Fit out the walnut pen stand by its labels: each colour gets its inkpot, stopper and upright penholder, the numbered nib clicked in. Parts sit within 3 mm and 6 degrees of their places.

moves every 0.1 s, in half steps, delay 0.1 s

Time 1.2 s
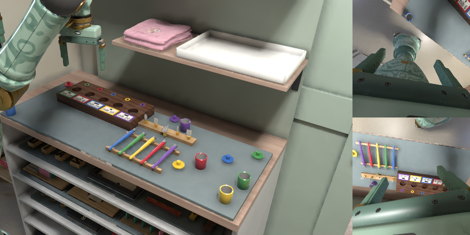C531 R431610505500600501401500516110e443540435 L346601525500600500599500484110e275556530

hold
B497498505
B489494519
B479487537
R500498494 B471481551
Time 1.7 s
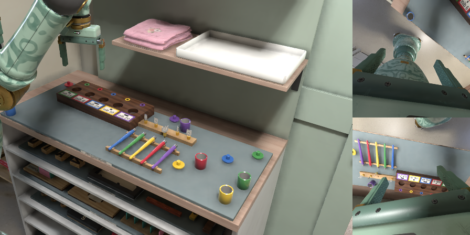C531 R429611506500600500401500510110e445540436 L343602522500600500599500489110e272556522

B466478560
B464477563
B466479560
B472482549
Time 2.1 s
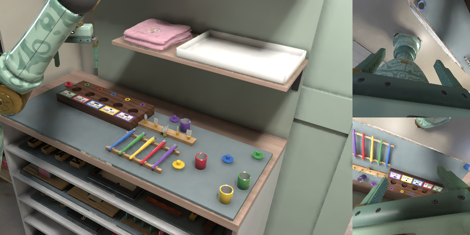C531 R424610506500600501400500493110e451540440 L336601506499600500600500507110e266556494

B481488534
L500500502 B491495516
R499500504
hold
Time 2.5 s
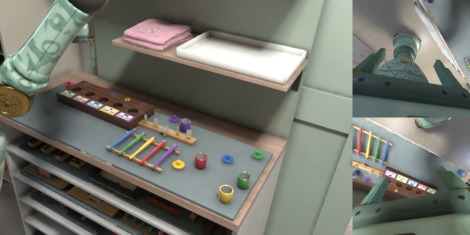C531 R421611506500600501401500486110e453540442 L334601501499600500599500513110e265556484

hold
hold
hold
R504498499
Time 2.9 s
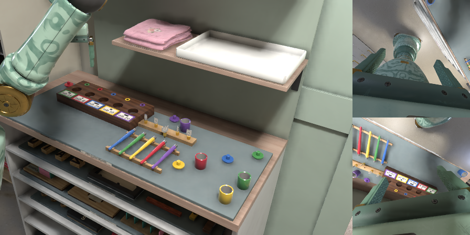C531 R422610506500600501401500486110e453540442 L334601501499600500599501513110e265556485

R516496500503498497500
R535492501506496493500
R556488500506494491500e509508471
R575486496507494487500e512512462
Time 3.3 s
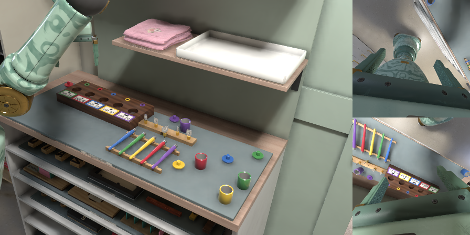C531 R429609506503600504401504484110e455541438 L334601501499600500599500513110e265556485

R595484491508492484500e517518451
R612484483507490481500e520526443
R625486472505488479500e524534438
R636492460504488476500e525542434
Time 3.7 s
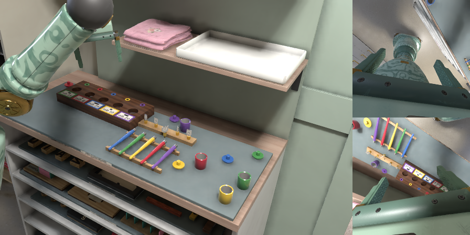C531 R455606502517598511405519477110e460547427 L334601501500600500599500513110e265556485

R641500449498488475500e525550434
R642512437494488476500e526560436
R640526426487486476500e528570439
R633538420483484479500e526576445
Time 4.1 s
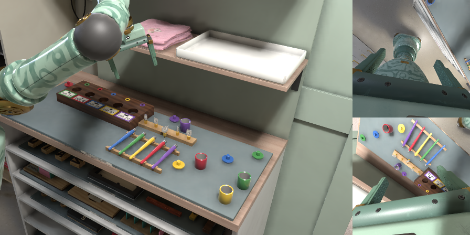C531 R482608490530595509410531468110e466560413 L334601501500600500599500513110e265556485

R622552417478482482500e524582452
R609564420473480483500e522588462
R593572424468480486500e520590470
R577578431466478489500e517590480
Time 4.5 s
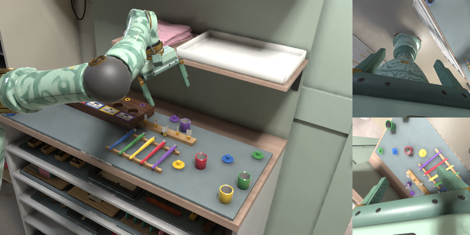C531 R507624471540592495421532448110e470579404 L334601501500600500599500513110e265556485

R564580442465476493500e516588487
R551578453466474496500e512584495
R539572467466472496500e511574507
R529564476468474496500e509570513
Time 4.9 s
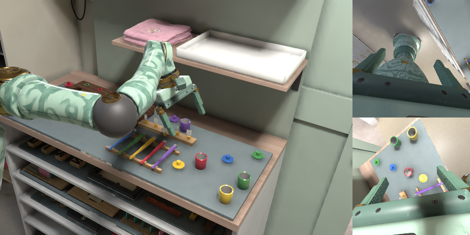C531 R517639463543588483432520430110e473596403 L334601501499600500599500513110e265556485

R522556485470476497500e507562514
R517546492473478499500e505550514
R511536497478480499500e503542513
R508526500482484498500e501536511
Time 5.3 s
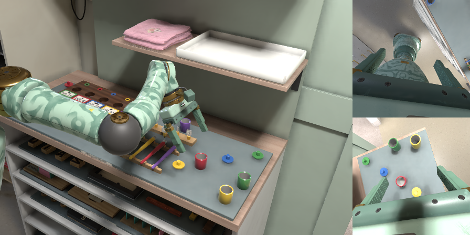C531 R520650461548584474445505417110e474608406 L334601501499600500599500513110e265556485

R504518499488490499500e500524506
R502510500494494500500e501510504
Re501506504
hold
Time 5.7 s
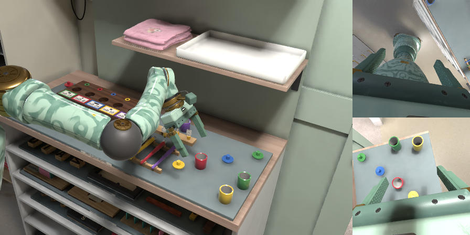C531 R521653461549582471450500414110e474611407 L334601501499600500599501513110e265556485

hold
hold
hold
R508510510498498500460
R515524522499496498460
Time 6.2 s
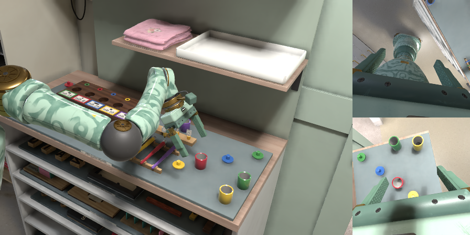C531 R522653461550582471450500413110e475612408 L334601501499600500599501513110e265556485

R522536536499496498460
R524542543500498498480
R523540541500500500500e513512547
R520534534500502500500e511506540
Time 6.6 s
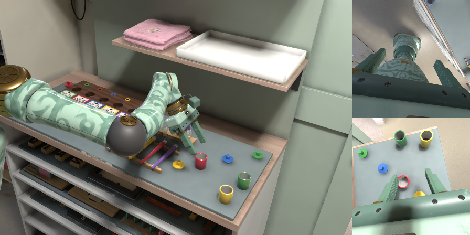C531 R526662470551581471451500413061e478613417 L334601501499600500599501513110e265556485

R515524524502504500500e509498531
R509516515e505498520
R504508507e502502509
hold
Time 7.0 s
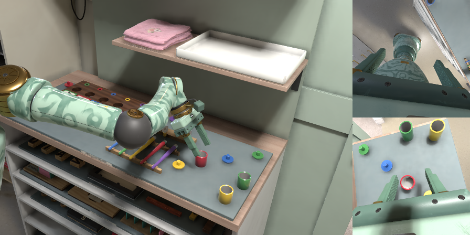C531 R529666473550581470449500414061e479613422 L334601501499600500599501513110e265556485

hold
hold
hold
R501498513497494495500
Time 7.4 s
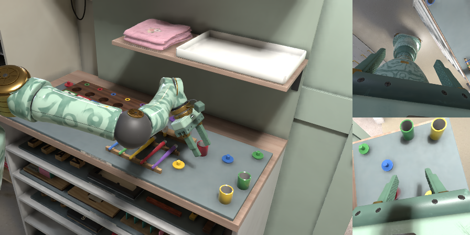C531 R529666473550582471449500414061e479613422 L334601501499600500599501513110e265556485

R503498528494488490500
R504498542493480486500
R506498551492476482500e505496528
R505496553493476480500
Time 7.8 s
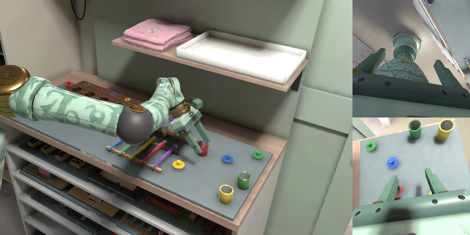C531 R530666480559576473459500409061e480612427 L334601501499600500599501513110e265556485

R506496551494478482500
R504498540495484486500
R501500527498490491500
R499498512
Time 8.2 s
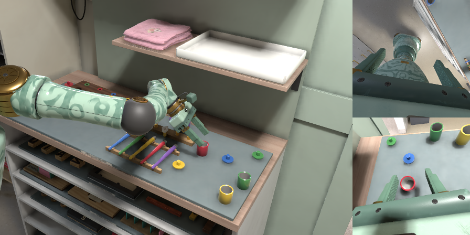C531 R531666490571567479472500404061e481610433 L334601501499600500599501513110e265556485

R500498502
hold
hold
R501510502
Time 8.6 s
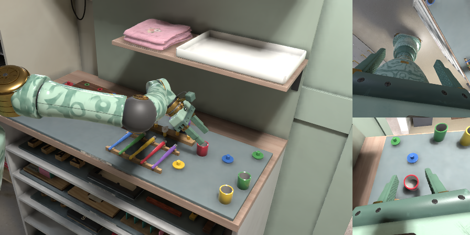C531 R531666491572567480473500404061e481609433 L334601501499600500599501513110e265556485

R502524507
R502532507
R503536505
R501536502e502484523
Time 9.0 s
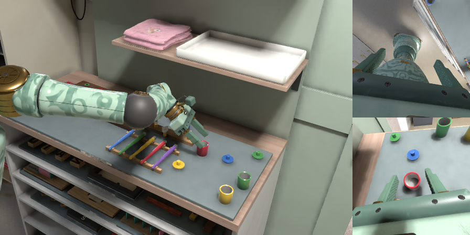C531 R532672492572566480473500404061e481608438 L334601501499600500599501513110e265556485

R500532502e502482525
R498520500
hold
hold
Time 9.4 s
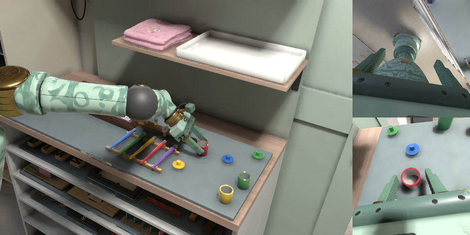C531 R532676492572566480473500404061e482606441 L334601501499600500599501513110e265556485

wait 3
R498498500
hold
hold
R500498500
hold
R500498500500500500460
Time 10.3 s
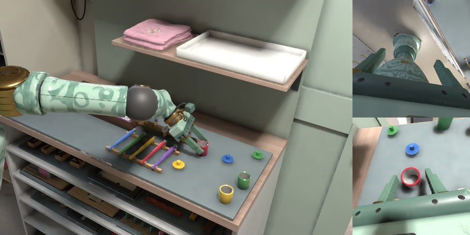C531 R532676492572566480473500404061e482606441 L334601501499600500599501513110e265556485

R500500500500500500460
R500500500500500500460
R498500500500500500490
R498500500500498500490
R500500500500498500490
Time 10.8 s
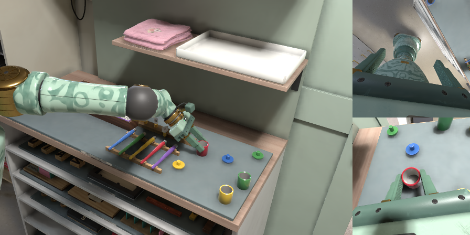C531 R532676492572566480473500404039e482606441 L334601501499600500599501513110e265556485

R500500498
hold
hold
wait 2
R500478500
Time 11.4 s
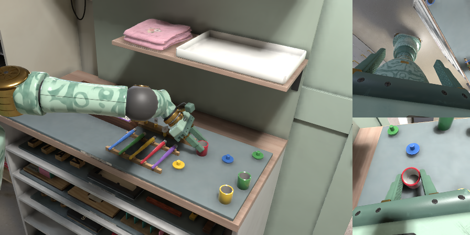C531 R532676492572566480474500404039e482606441 L334601501499600500599501513110e265556485

R498454501
R488440507500498500500
R475436516500494500500
R460442529500490500500
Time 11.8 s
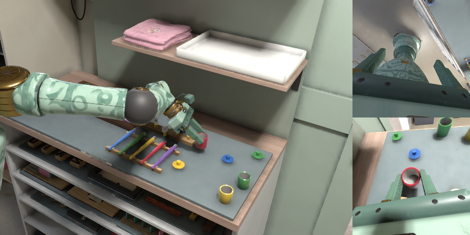C531 R529665494572567482476500403039e482606436 L334601501499600500599501513110e265556485

R445452540500486500500
R430466550500482498500
R419478558499480498500
R412490562498478500500
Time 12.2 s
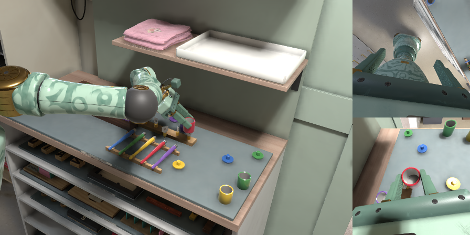C531 R515657504575566491488500401039e482604440 L334601501499600500599501513110e265556485

R410498564500476502500
R408500563502476500500
R407500565500476500500
R407500565500476500500
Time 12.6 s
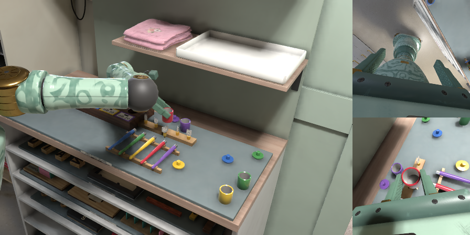C531 R496657518575566504506500400039e481603452 L334601501499600500599501513110e265556485

R407500565500476500500
R407500565500476500500e481488574
R405498565500476502500e475484576
R407496565500476502500e468486577
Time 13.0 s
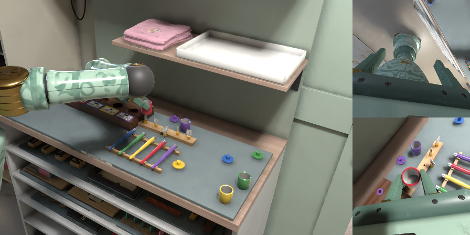C531 R473657534573566518525499403039e476600468 L334601501499600500599501513110e265556485

R407500565500476500500e465488576
R407500565502476500500
R405498565502476500500
R405498565500476500500
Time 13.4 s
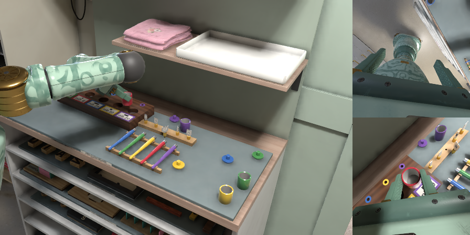C531 R453657549568566531541500409039e468598484 L334601501499600500599501513110e265556485

R405500565500474500500
R405500565500474500500
R407498565500474500500
R407498565502476500500
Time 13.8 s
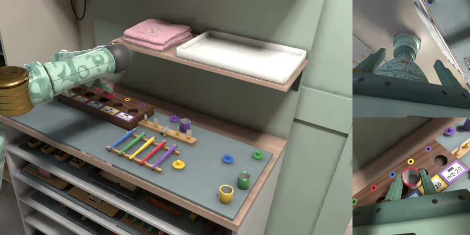C531 R434657563562566543557499418039e455598497 L334601501499600500599501513110e265556485

R408500563501476502500e438498548
R416506557500478500500
R430512548500480500500
R457520531502486500500
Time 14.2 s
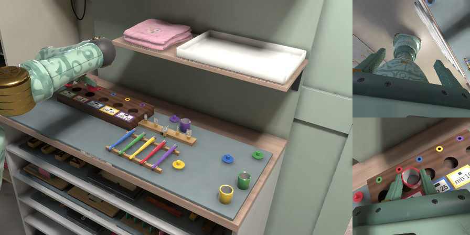C531 R417660575555566551569499427039e443599507 L334601501499600500599501513110e265556485

R480522515
R495514505
hold
hold
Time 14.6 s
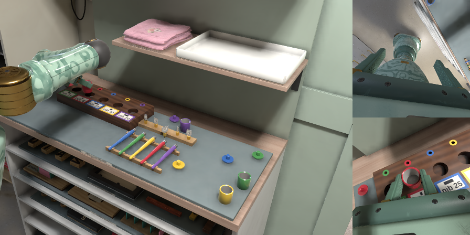C531 R415662576554566552570500428039e440601508 L334601501499600500599501513110e265556485

hold
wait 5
R506504500
R510510500
R510512502
